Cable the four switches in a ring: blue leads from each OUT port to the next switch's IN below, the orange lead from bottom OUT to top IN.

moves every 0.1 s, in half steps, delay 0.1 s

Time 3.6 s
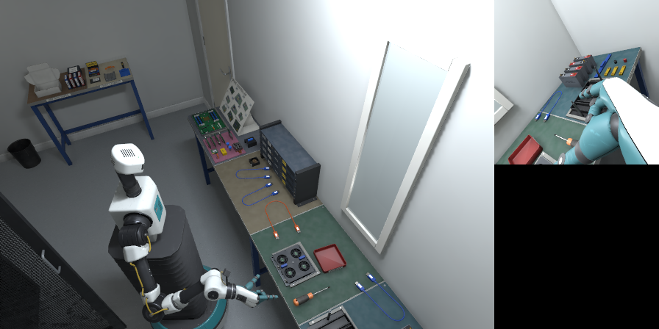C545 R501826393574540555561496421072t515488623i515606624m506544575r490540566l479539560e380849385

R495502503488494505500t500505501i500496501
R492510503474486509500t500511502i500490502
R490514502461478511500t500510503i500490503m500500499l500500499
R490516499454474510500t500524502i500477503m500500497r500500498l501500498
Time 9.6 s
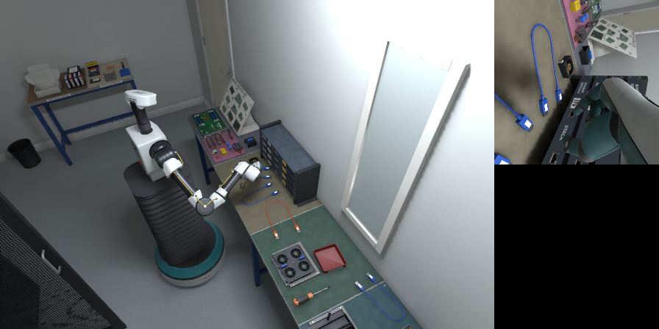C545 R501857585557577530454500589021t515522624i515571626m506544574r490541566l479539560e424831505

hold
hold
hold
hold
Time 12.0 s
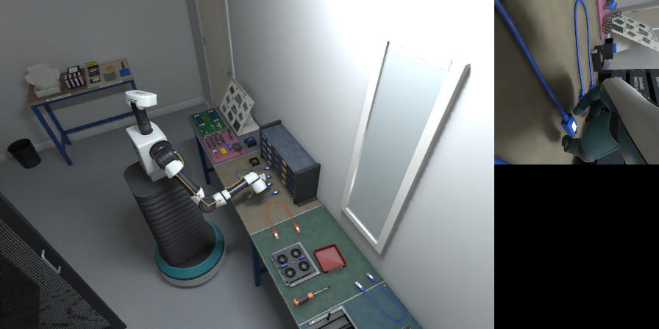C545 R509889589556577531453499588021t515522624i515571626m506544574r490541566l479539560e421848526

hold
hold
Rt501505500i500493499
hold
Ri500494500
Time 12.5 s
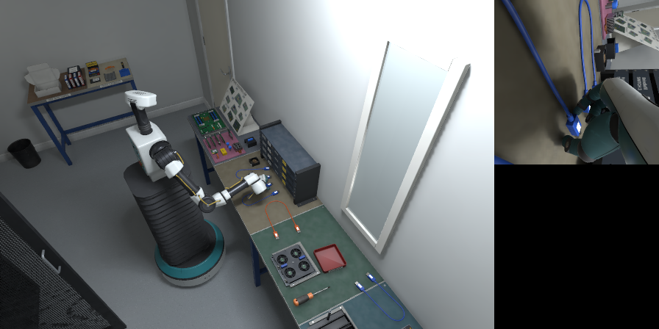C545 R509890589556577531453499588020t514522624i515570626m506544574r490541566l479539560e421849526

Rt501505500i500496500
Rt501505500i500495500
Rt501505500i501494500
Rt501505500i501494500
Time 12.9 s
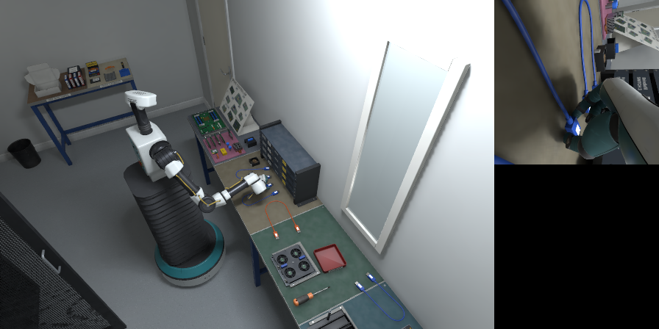C545 R509890589556577531453499588012t514527625i515564626m506544574r490541566l479539560e421849526

Rt501503500
Rt501507498i501492497m500500499r500500499l500500499
Rt501513496i502486495m500500497r500500497l501500497
Rt502518494i503482493
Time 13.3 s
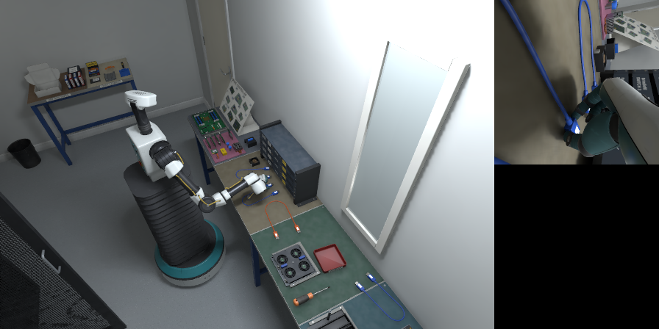C545 R509890589556577531453499588009t514529625i515561626m506544574r490541566l479539560e421849526

Ri503483494m500500497r500500497l501500497
Rt502518495i503482494m500500497r500500497l500500497
Rm500500497
Rm500500497r499500497l500500498
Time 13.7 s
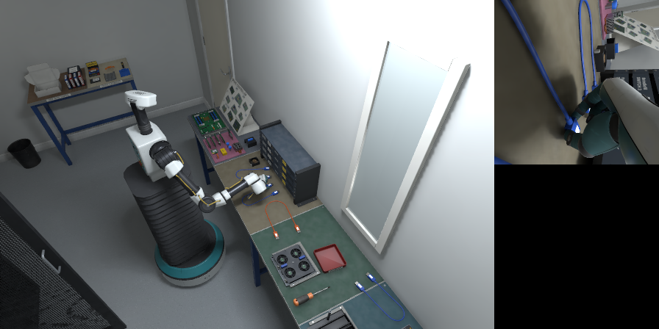C545 R509890589556577531453499588007t514530624i515561626m506544570r491540562l479539556e421849526

R499496502m500500497l501501498
R499480502i503482493m500500497r500501497l501501498
R498458506t502515495i503485494m500500497l500501498
R489438522501502498500t502510498i502490497m500500497r500501498
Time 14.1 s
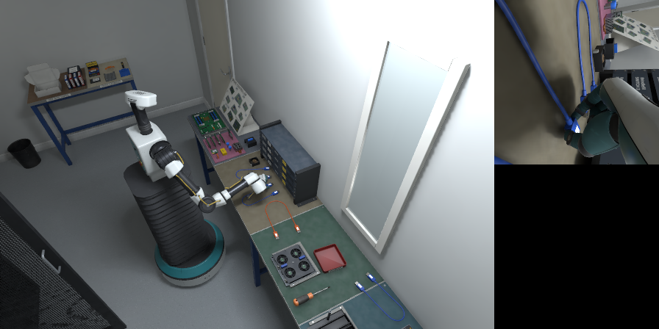C545 R509888589556577531453499588007t514530624i515560626m506545566r490541558l479540553e421848526

R479434542500504500500t501508498i501492498m500500497
R466446566498506499500r499501499l500501499
R461460583498508499500
R474476581500508500500r500501499
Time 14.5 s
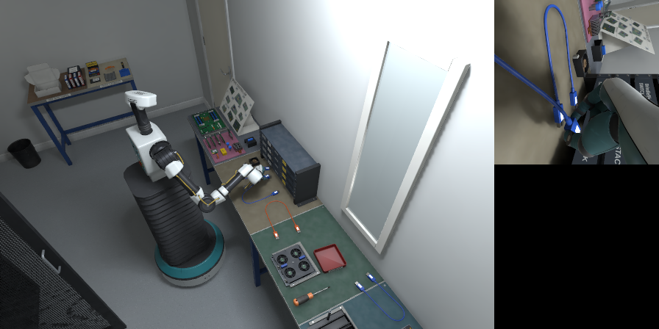C545 R505877597558576529455499589008t514530625i515561626m506545563r490542557l478541552e420850528

R495482573500506500500
R515492550
R524500527
R516500509
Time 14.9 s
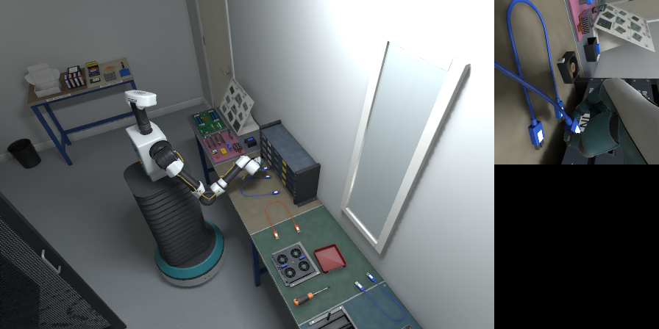C545 R504874612559577526459500591008t514530625i515561626m506545563r490542556l478542551e418855545

hold
R497496500
hold
R500496503
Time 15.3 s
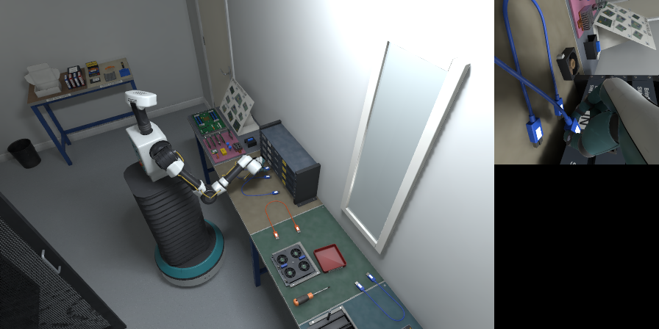C545 R506874613559577527459500591008t514530625i515561626m506545563r490542556l478542551e420854547

R509494508498498506500
R517492515496496510500
R518492516
R514496512
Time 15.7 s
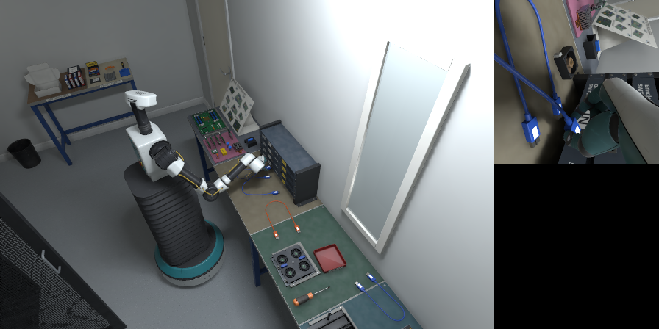C545 R508874615555579527457499590008t514530625i515561626m506545563r490542556l478542551e423852550

R506496505499500502500
Rt501510498i502490497m500500501
Rt500511497i502489496
Rt500513496i502487495m500501500
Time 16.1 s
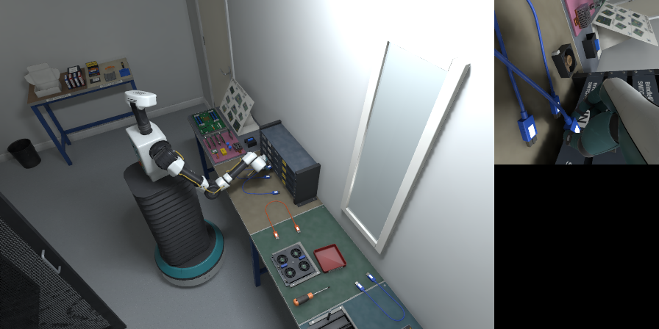C545 R510874616554580526457499590008t515530625i516561626m506545563r490542556l478542551e425851553

Rt501515495i502486495
R500496503t501520493i503481493
R510496506t503530488i505472487m500499500
R520496510t503533486i506468484
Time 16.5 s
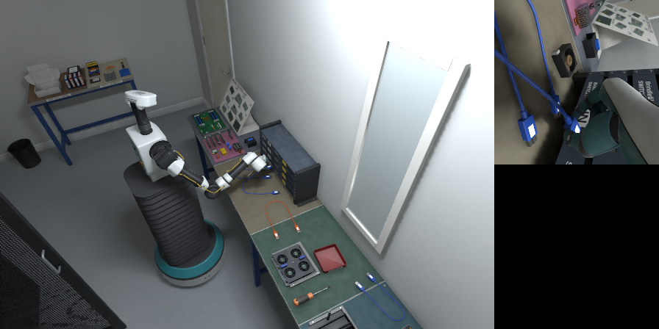C545 R510874616554580526457499590008t516530624i516560625m506545563r490542556l478542551e426851553

R526496512
R526496512
R523496510t500532486m500501499
Rt501532486i506468484
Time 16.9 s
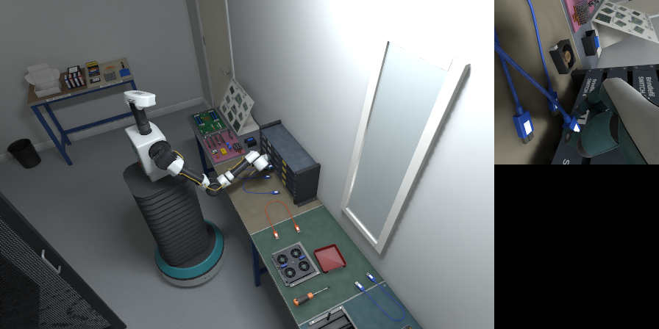C545 R513874617553581526457499590006t518531624i516560625m507544563r490542556l478542551e428848556

hold
hold
R509498505
R502498501
R496498499
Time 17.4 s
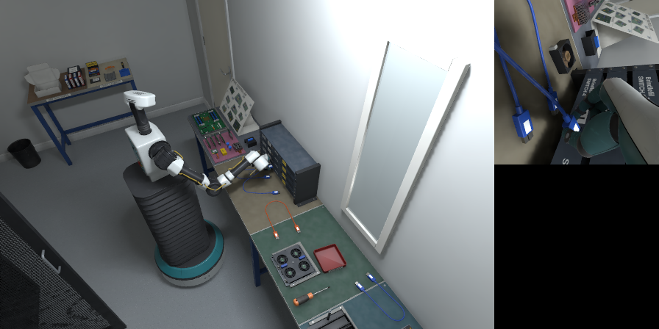C545 R513874617553581526457499590007t519531624i516560625m507545562r490542556l478542551e428848557

R491498498
R490498499
Rt502530488i505470486r500501499
Rt502522492i504478491l500501499
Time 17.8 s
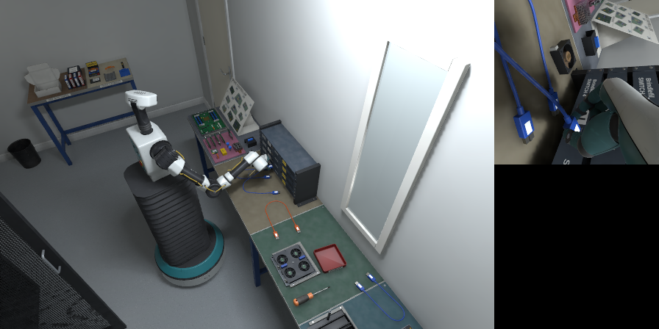C545 R512874617554580526457499590007t517531624i516560625m507545562r490542556l478542551e427850555

hold
Rt503525491i504474489
Rt502521493i503479492
Rt500507498i501493498
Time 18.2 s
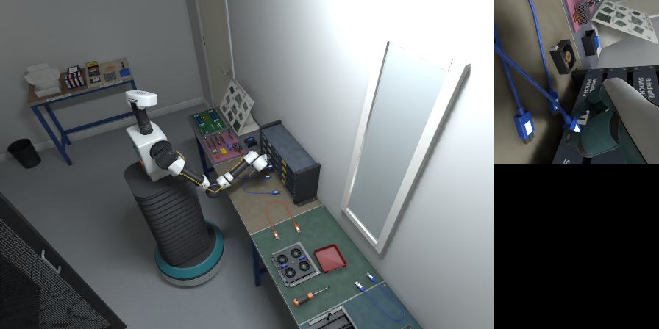C545 R512874617554580526457499591007t517530624i515560625m507545562r490543555l478543550e427850555

Rt500499500i500501500
Rt500497500i499503500
Rt500496500i500505500
Rt500493500i500509500m500499505r500498504l500499501
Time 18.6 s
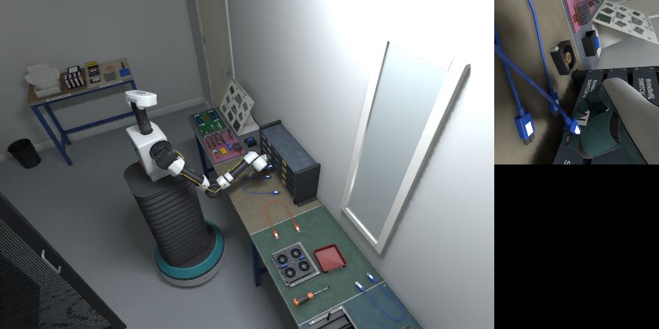C545 R511874617554580526457499590012t516527624i516563626m507545562r490543555l478543550e426850555

Rt499495500m500499504r500499503l500498504
Rt499498500i499504500m500498507r500498507l501497506
Rm500499507r500499504l501499503
Rl501498503
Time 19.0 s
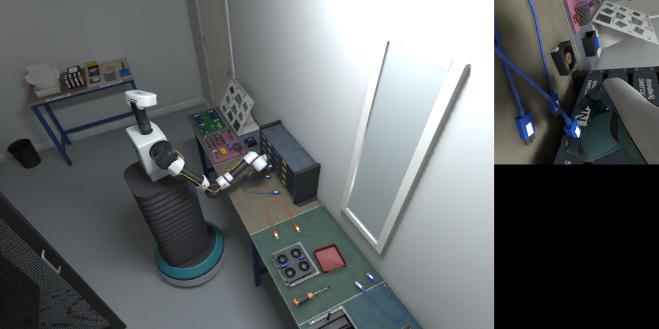C545 R511874617554580526457499590020t515522624i515571626m507543569r490541561l478540555e426850555

Rr500500502l501499503
Rm500500502
Rr500500502l500500502
Rr500500502
Rl500500501
R496492499
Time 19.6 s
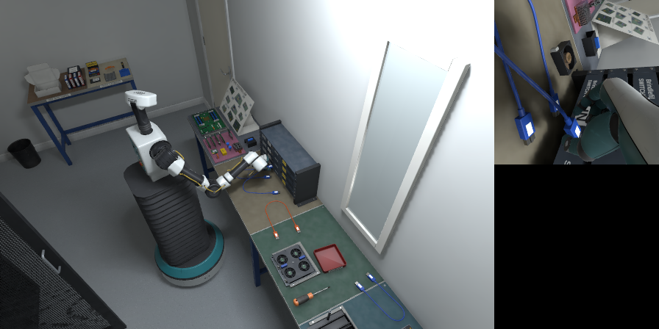C545 R511874617554580526457499590019t515523624i515571626m507543574r490541565l479539559e426850555

R488478492
R483462483498502499500
R493460454496510499500
R508470427490520499500
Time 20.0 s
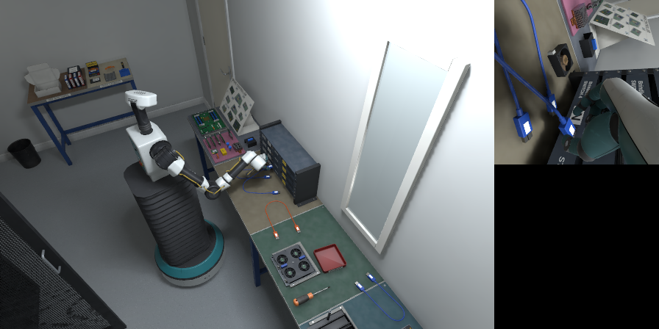C545 R510869614555580525459500591019t515523624i515571626m507543574r490541565l479539559e426850552

R524486409483530495500
R534496404481540491500
R538500403483550493500
R538502403487556497500
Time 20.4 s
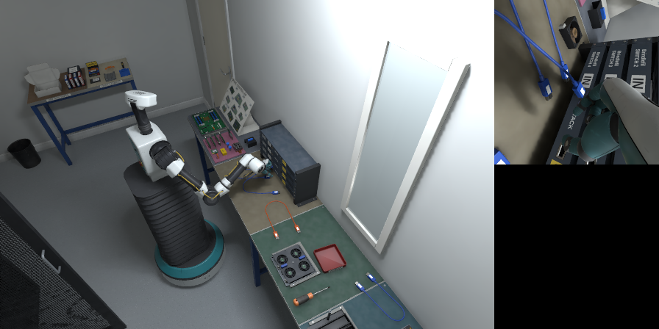C545 R516867593561580501483512598019t515523624i515571626m507543574r490541565l479539559e425850541

R538502403491560498500
R539504404496564499500t500499500i500501500
R539502404498566496500
R539504407500564494500
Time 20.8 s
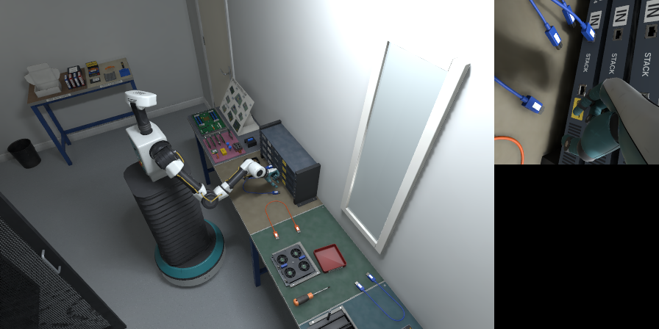C545 R524868571554579471527517595020t515522624i515571626m507543574r490541565l479539559e424849534

R539504404501562490500
R542504401502562489500
R542506398502562486500
R543504397502560486500
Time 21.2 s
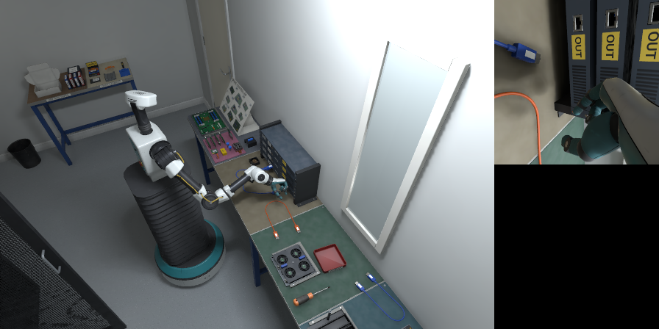C545 R533870549541576450567512573021t515522624i515572626m507543574r490541565l479539559e425847531

R542508398503556487500
R542508398506554490500
R539514404507544492500
R533518417504532493500
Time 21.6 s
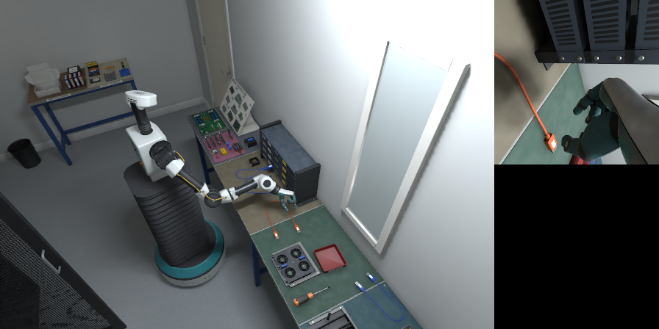C545 R542872526524576440591504541021t515522624i515572626m507543574r490541565l479539559e430843531

R520528443502520494500
R508530473501510496500
R500518494500504497500
R497506500
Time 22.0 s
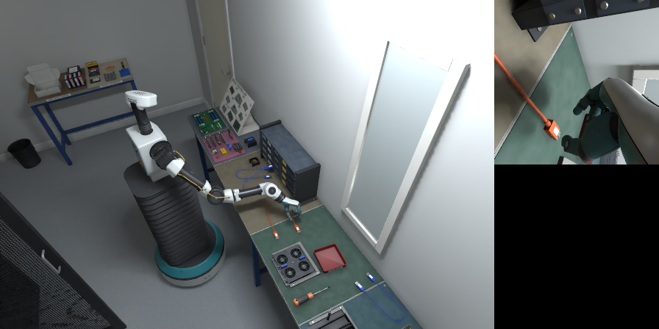C545 R546877516519576438596500529021t515522624i515572626m507543574r490541565l479539559e434840533

R496498502
hold
R496498499
R499510489
R503524479501500498500
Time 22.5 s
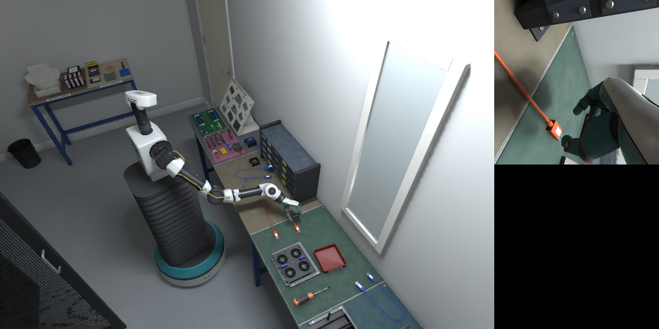C545 R546879516519576438596500528021t515522624i515572626m507543574r490541565l479539559e434840534

R504534474
R503536476
R500532484
R498526496
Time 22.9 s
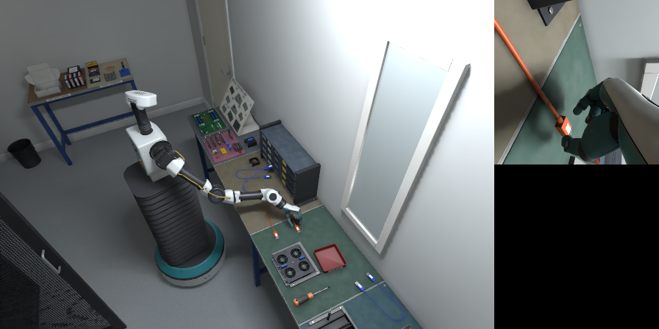C545 R547886511519577438596499528021t515522624i515572626m507543574r490541565l479539559e436839535

R497512500
R496502502
Rt501501500
Ri500499499
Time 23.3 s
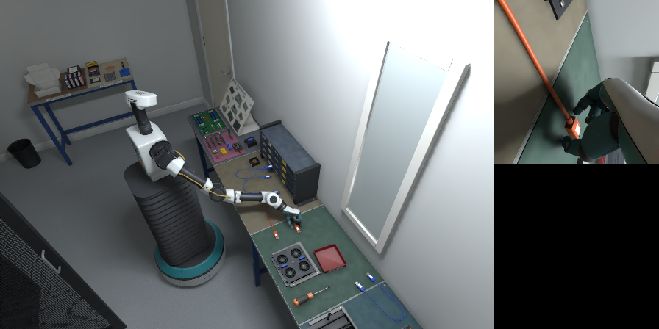C545 R547890510519576438596499528021t514521624i515572626m507543574r490541565l479539559e437838537

hold
Rt501505500i500494500
Ri500496500
Rt501506500i500496500
Rt502506500i501494500
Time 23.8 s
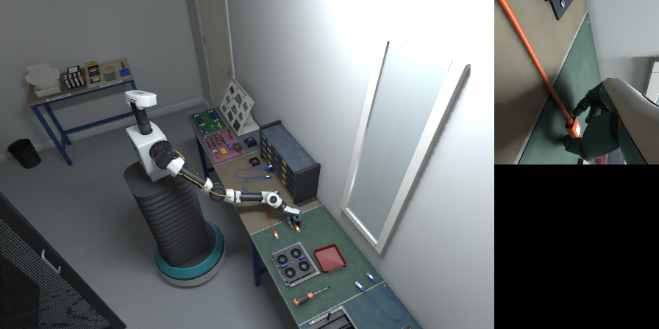C545 R547890510519576438596499528017t513524625i515569626m507543574r490541565l479539559e437838537

Rt502506500
Rt502506500i501493500
Rt502506500i501492500
Rt501506499i501491499
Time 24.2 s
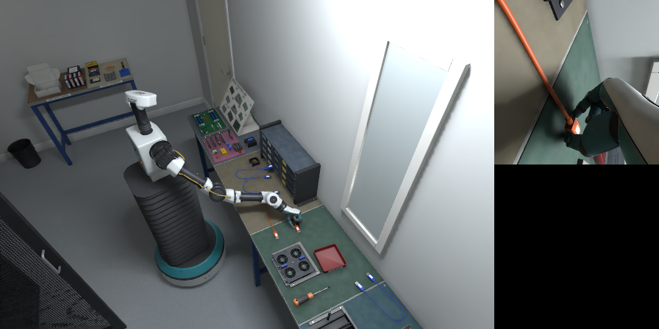C545 R548890510520576438596499529011t514529625i515567626m507543574r490541565l479539559e437838537

Rt501506500i501490499
Rt501503499i501493498
Rt502509497i502488496m500500499r500500499
Rt502515495i503482494m500500497r500500497l501501498
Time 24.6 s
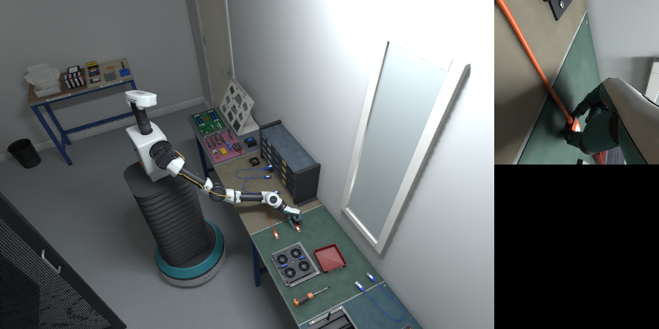C545 R548890510520576438596498529007t514531625i515564627m507543574r490541565l479539559e437838537

Rt503519494i504479493
Rm500500497r500500497l501500497
Rm500500497r500500497l500500498
Rt502517494m500500497l500500498
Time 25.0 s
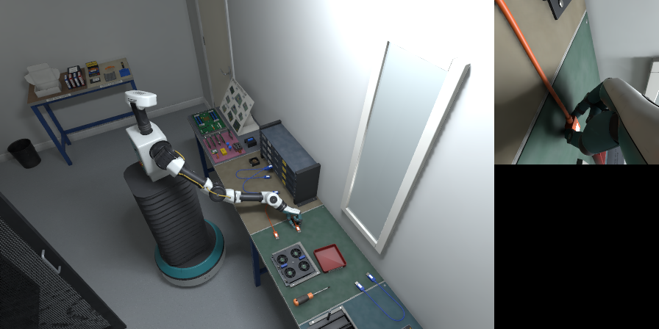C545 R548890510520576438596498529005t515533624i516563626m507543570r491541562l479539556e437838537

Rm500500497r499500497l500500498
hold
Rm500500497r500501497l500501498
R493490499
R492468501500498503500m500500497r500501498l500501498
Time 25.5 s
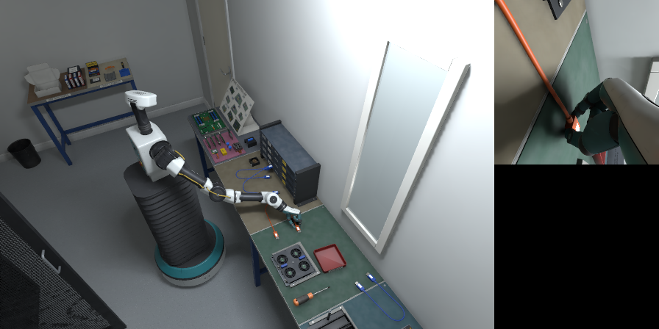C545 R548890510520576438596498528005t515533624i516563626m507543567r490541559l479540554e437838537

R488442508496492502500t502514496i502482494m500501498
R477424523490484502500t502509498i500487496m500501498r499501499l500501499
R467424535486476504500t502508498i500489497m500501499l500501499
R460430545480466501500t502511497i501488496r500501499
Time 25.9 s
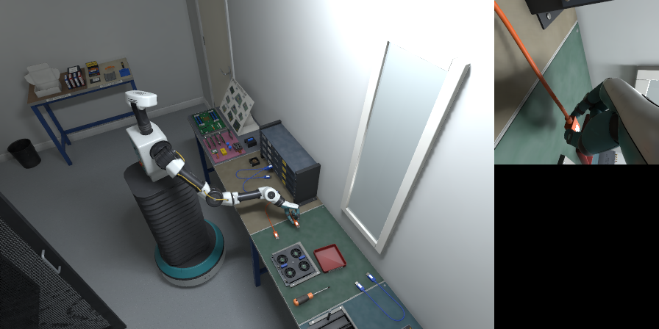C545 R545878513524574437593501536007t515531625i516562626m507544563r490542557l478541552e433840530

R457442552476456500500t501513496i502486496
R454454561478450504500t501515495i502485495
R452460567484446510500t501517495i502483495
R453466571488446514500t501518494i503481493
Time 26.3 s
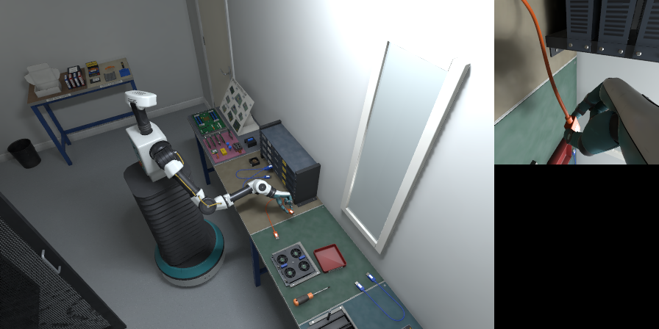C545 R537867525543564437577511563007t516532624i515562626m507545563r490543556l478542551e424842518

R455472572488446516500i503480493
R456478571488446516500t501518494
R458480572490444515500
R459484571492444515500
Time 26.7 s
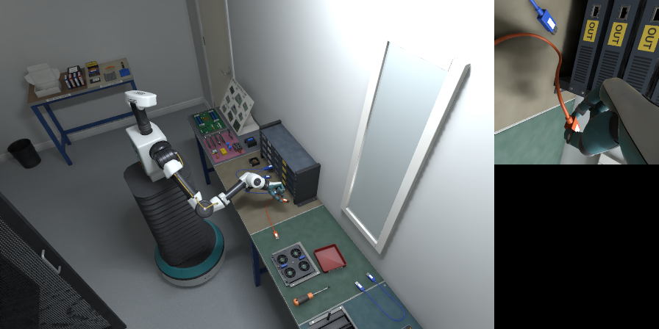C545 R528862540559565452544524586007t515532624i515562626m507545563r490543556l478542551e421839509

R459486571495444514500
R459488571497444513500
R461492572499444510500
R460498576505444510500
